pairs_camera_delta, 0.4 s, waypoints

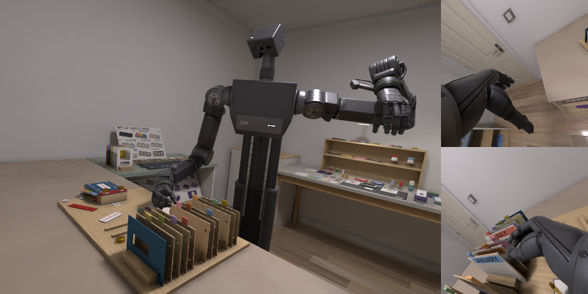R -161 183 758, 72 32 -62, -66 2 -75, 8, tips 12 29 104, 20 50 106, 6 50 105, -8 34 55, -18 33 50. L 429 -45 608, -10 99 12, 29 -8 95, 81, tips 13 10 103, 18 -89 104, 3 -90 105, -11 -90 102, -24 -88 86. Base. Camera 400, 10 -99 -12

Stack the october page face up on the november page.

R: position x=+17 y=+8 z=-14 rotation rx=+0.1 ry=+0.1 rz=-0.2 grip=+1 thumb thumb_x=+0 thumb_y=+0 thumb_z=+0 middle middle_x=+0 middle_y=+1 middle_z=-1 ring ring_x=+0 ring_y=+0 ring_z=+0 little little_x=+1 little_y=+0 little_z=-1 | L: position x=+0 y=+0 z=+0 | base forward=+0 left=+0 turn_left=+0.0
